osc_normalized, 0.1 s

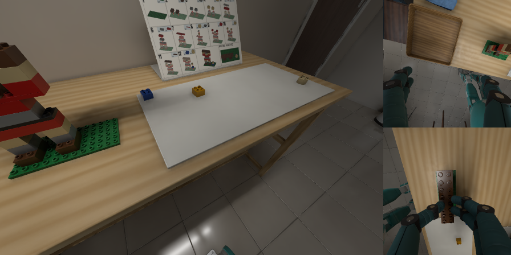R 490 76 979, 0 -1 -100, 97 -24 0, 11, tips 0 -13 146, 12 16 146, -12 14 147. L 441 400 1124, 0 0 -100, 0 -100 0, 126, tips 0 75 145, 12 -74 147, -12 -74 147. Base. Head -39 46. Camera 169 -51 999, 54 -44 -72, -63 -78 0

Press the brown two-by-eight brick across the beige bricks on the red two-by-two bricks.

[0.000, 0.000, 0.000, 0.000, 0.000, 0.000, 0.97, 0.000, 0.009, 0.000, 0.000, -0.007, 0.000, 0.000, -0.010, 0.000, 0.000, 0.000, 0.000, 0.000, 0.000, 0.000, -1.00, 0.000, 0.000, 0.000, 0.000, 0.000, 0.000, 0.000, 0.000, 0.000, 0.000, 0.000, 0.000, 0.000, 0.000]
